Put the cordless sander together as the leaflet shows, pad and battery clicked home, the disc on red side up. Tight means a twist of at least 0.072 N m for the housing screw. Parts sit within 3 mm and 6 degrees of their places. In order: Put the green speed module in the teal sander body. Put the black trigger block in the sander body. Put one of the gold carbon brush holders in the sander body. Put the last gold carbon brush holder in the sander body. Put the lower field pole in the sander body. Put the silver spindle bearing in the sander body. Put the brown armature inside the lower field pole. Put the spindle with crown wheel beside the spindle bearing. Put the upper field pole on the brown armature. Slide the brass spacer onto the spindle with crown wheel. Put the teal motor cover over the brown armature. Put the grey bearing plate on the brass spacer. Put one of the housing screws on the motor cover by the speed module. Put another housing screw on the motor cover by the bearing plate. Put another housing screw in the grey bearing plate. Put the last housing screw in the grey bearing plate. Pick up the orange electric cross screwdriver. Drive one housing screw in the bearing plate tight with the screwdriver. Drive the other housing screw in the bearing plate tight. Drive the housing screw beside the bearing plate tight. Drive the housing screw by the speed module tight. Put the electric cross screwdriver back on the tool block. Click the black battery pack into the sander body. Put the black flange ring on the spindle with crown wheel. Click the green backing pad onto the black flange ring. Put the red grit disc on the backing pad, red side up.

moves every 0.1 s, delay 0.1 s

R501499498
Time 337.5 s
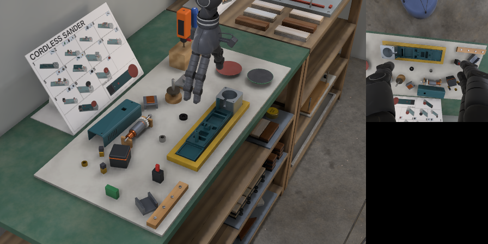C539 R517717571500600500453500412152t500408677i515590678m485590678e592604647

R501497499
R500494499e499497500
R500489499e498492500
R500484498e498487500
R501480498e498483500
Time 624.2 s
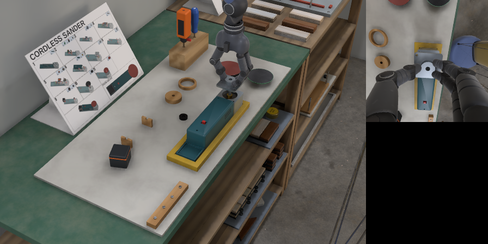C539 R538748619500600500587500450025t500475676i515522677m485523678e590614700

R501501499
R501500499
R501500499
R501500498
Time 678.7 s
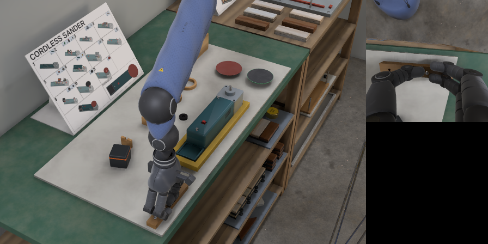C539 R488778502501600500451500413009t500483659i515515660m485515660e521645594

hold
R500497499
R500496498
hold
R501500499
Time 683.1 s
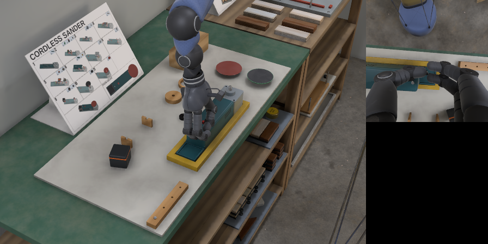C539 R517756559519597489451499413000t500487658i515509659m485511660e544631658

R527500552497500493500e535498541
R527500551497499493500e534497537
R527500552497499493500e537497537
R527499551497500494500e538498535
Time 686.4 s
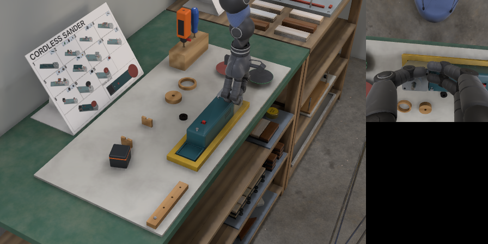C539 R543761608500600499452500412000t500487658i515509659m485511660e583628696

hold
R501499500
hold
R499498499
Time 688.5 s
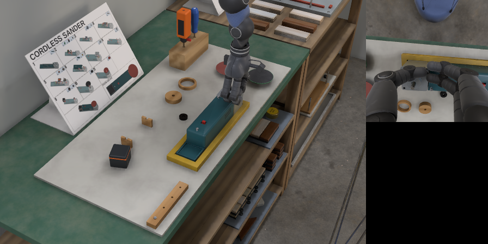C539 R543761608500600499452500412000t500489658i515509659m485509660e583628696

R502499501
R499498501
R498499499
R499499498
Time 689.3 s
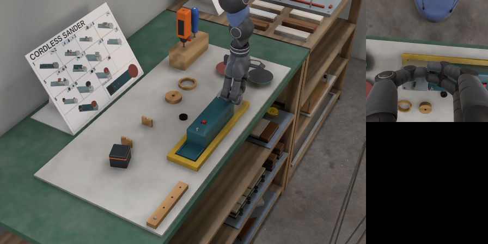C539 R543762608500600499452500412000t500489658i515509659m485508659e584629696

hold
R501500499
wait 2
R501499498
R500497498
R500496497
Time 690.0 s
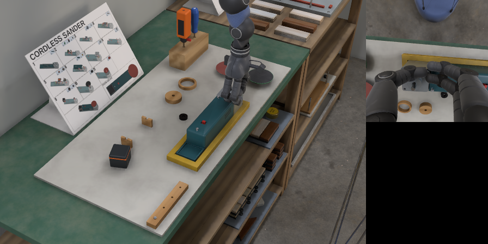C539 R543762608500600500452500412000t500490657i515509659m485508659e584629696

R500497497
hold
R502499499
hold
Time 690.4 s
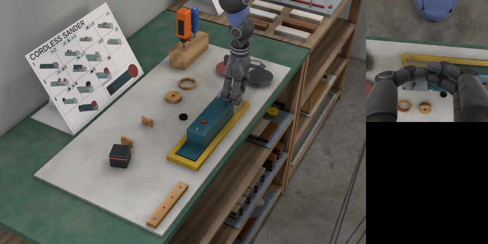C539 R543761608500600499452500412000t500489658i515509659m485508659e583629696

R502498501
R500498501
R499499500
R499499498
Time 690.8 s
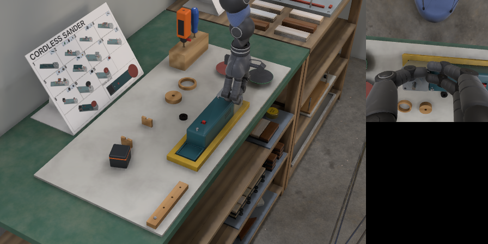C539 R544761608500600499452500412000t500489658i515509659m485508659e584629697

R501499497
R502499497
R502500498
R502501499
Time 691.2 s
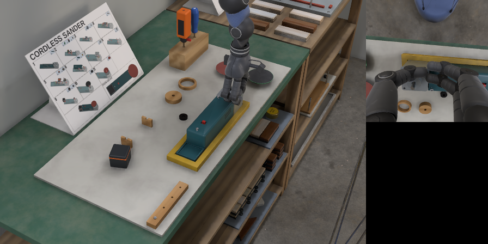C539 R543761608500600499452500412000t500489658i515509659m485508659e584629696

hold
R501500499
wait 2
R500499499
R500497499
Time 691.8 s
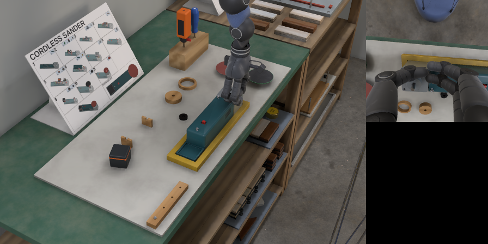C539 R544762608500600499452500412000t500490657i515509659m485508659e584629696

R500496498
R500497498
R501498498
hold
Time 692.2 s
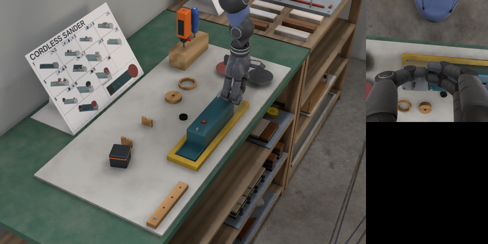C539 R543761608500600499452500412000t500490658i515509659m485508659e584629696

R502499499
R502499501
R501499501e502497501
R499498500
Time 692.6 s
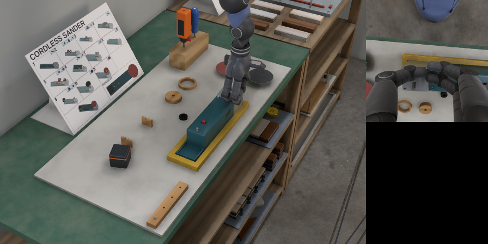C539 R544761608500600499452500412000t500490658i515509659m485508659e584628696

R498498498
hold
R501500498
hold
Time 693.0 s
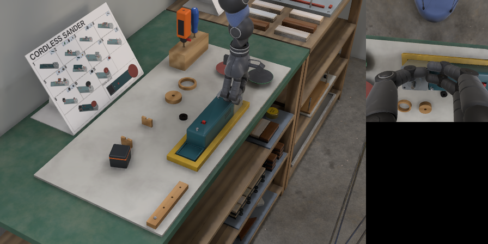C539 R543761608500600499452500412000t500490658i515509659m485508659e583628696

R501501499
hold
R501500498
hold
hold
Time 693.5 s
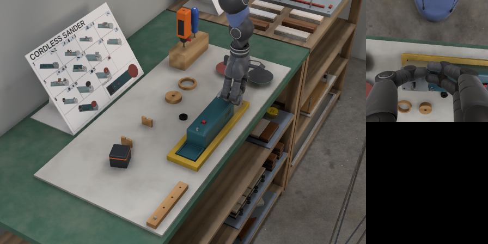C539 R543762608500600499452500412000t500490657i515509659m485507659e583628696

hold
R501499499
R501497498
R501496498
R501497497
Ri500499500
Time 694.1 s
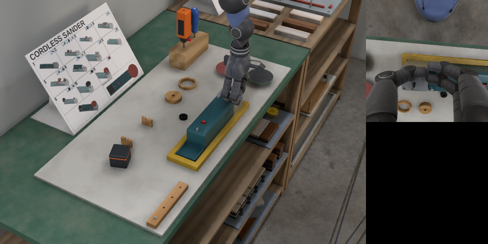C539 R543761608500600499452500412000t500490658i515509659m485507659e583628696

R502499498
R502498500
R502498501
R500499501
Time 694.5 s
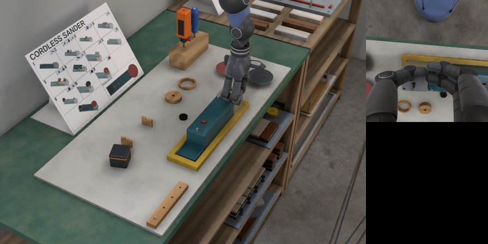C539 R543761608500600499452500412000t500490658i515508659m485507659e583628696

R499499500t500501500
R499499498
R500499497
R501499497
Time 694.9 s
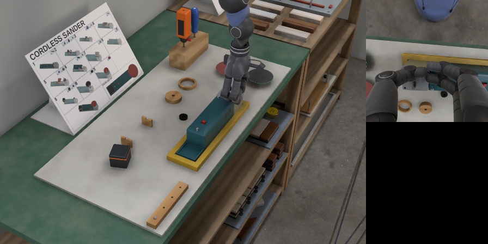C539 R543761608500600499452500412000t500490658i515508659m485507659e583628696

R501500498m500499500
hold
R501501499
hold
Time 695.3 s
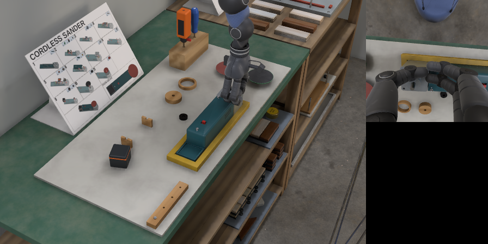C539 R543762608500600499452500412000t500491658i515508659m485507659e583629696

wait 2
Rt500498501i500502501m500502501
Rt500494501i500505501m500506501
Rt500492501i500507501m500509501
Rt500492501i500506500m500509501
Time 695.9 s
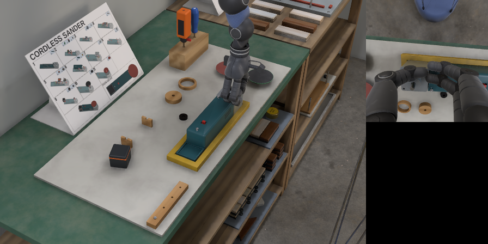C539 R543762608500600499452500412000t500488657i515511660m485509659e583629696

Rt500494502i500504500m500508502
Rt500498501m500503501
hold
Rt500501500m500499500
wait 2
R501496499
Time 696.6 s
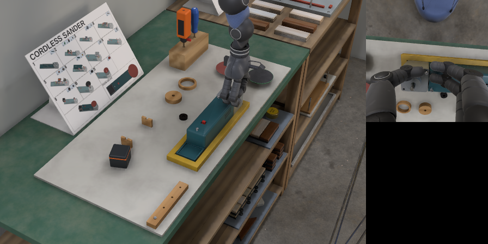C539 R543762608500600499452500412011t500482659i515516660m485516660e583629696

R501493499
R501490498
R501489498
R501492499
